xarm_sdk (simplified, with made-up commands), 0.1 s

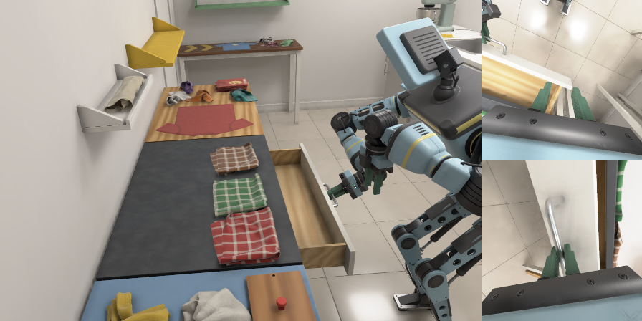R 496 -76 716, 87 -2 -49, 49 1 87, 12. L 468 249 955, 0 0 -100, -18 98 0, 40. Base. Camera 920 1246 1600, -4 -88 -46, -100 7 -4
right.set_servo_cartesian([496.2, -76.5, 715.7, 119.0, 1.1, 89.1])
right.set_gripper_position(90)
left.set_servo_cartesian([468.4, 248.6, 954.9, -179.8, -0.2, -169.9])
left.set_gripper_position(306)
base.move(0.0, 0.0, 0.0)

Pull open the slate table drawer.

right.set_servo_cartesian([477.2, -75.6, 715.7, 119.2, 1.6, 89.7])
right.set_gripper_position(2)
left.set_servo_cartesian([467.8, 248.5, 955.1, -179.9, -0.2, -169.9])
base.move(0.2, 0.0, 0.0)
